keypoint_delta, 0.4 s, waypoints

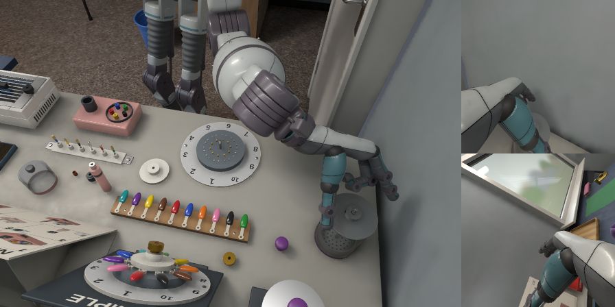R -653 310 613, 26 -5 -97, -96 13 -26, 119, tips 21 -14 152, 30 130 154, 6 130 155. L 229 506 255, 28 71 -65, -92 0 -40, 84, tips 21 14 152, 21 -128 153, 9 -54 93. Base. Camera 670, 0 81 59, 100 0 0

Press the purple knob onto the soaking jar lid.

R500500500 L494500537514500507480499486t500483501i500510501m500500500
